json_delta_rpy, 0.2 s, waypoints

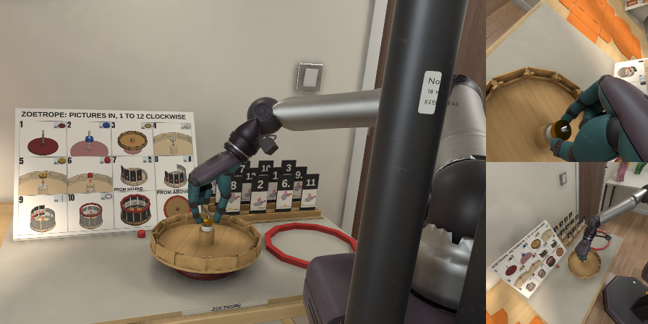R 418 318 116, -1 0 -100, -25 97 0, 11, tips 16 28 125, 15 63 126, 7 45 69, -10 42 62, -21 41 55. Base. Camera -407 314 460, 96 -7 -26, -5 -100 8

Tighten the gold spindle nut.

{"arm": {"position": {"x": -0.5, "y": 0.1, "z": 0.0}, "grip": 0.17, "thumb": {"thumb_x": -0.1, "thumb_y": -4.2, "thumb_z": -1.0}, "index": {"index_x": 1.0, "index_y": 5.1, "index_z": -1.0}, "middle": {"middle_x": 0.0, "middle_y": 0.0, "middle_z": -0.8}, "ring": {"ring_x": -0.1, "ring_y": 0.0, "ring_z": -0.3}, "little": {"little_x": -0.1, "little_y": 0.0, "little_z": -0.5}}}
